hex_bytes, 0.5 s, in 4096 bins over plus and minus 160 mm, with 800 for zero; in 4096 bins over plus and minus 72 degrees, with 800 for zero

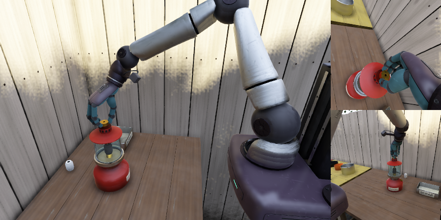R -209 361 605, 0 100 1, -82 1 -58, 21, tips 16 30 123, 22 66 125, 3 67 125, -13 62 121, -28 63 109. Base. Camera 1457, 0 46 89, 100 -1 0

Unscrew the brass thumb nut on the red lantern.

7D77E28057FA8011F0F07800800800800800800800800800800800800800800800800800800
